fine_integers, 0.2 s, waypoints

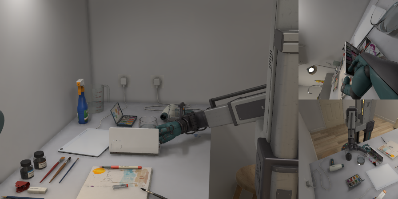R 143 585 97, -97 8 21, 0 94 -35, 2, tips 17 31 105, 19 62 104, 7 33 79, -8 29 70, -18 31 63. Camera -1147 377 624, 94 18 -29, 18 -98 -2
14287,58547,9674,-3012,-13282,2408,204,1747,3091,10456,1878,6243,10446,674,3346,7937,-796,2944,7009,-1763,3071,6267

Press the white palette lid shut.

14287,58542,9673,-3005,-13281,2403,295,1725,3166,10378,1844,6339,10452,674,3546,8637,-896,3144,7509,-1747,3148,6837
